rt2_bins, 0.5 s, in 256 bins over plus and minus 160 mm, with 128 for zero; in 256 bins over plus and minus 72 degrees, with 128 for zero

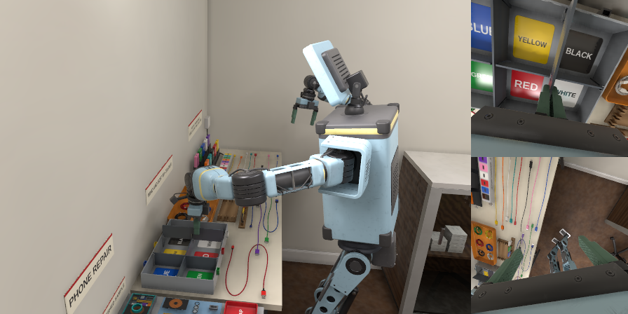R 346 -432 340, 9 15 -98, -63 -76 -17, 110. L 475 391 89, 0 0 -100, 35 -94 0, 3. Base. Camera -210 1465 872, 42 -84 -35, -89 -45 3

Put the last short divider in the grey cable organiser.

0 128 128 128 128 128 128 0 128 128 118 128 128 128 255 128 128 128
